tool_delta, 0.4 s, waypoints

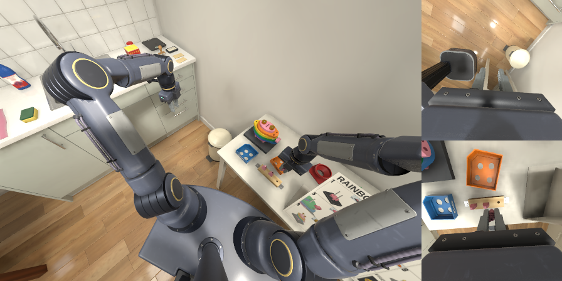R 340 623 236, 0 100 1, 64 0 -77, 12. L -190 530 539, 0 100 0, 37 0 93, 29. Base. Camera 750, 0 85 53, 100 0 0

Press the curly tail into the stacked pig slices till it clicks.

R517404449499500553489 L501501500 B500500500
